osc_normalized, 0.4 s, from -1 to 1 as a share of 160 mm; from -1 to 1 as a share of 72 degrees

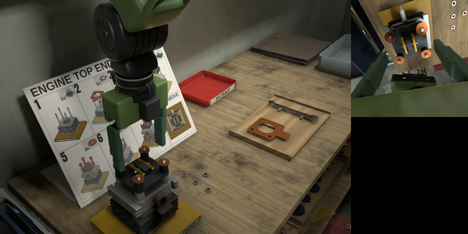R 567 117 202, 0 0 -100, 33 -94 0, 93. Base. Camera 65 285 614, 76 -37 -54, -44 -90 -1

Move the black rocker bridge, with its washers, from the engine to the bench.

[0.000, 0.001, -0.225, 0.000, 0.000, 0.000, -0.80, 0.000, 0.000, 0.000]
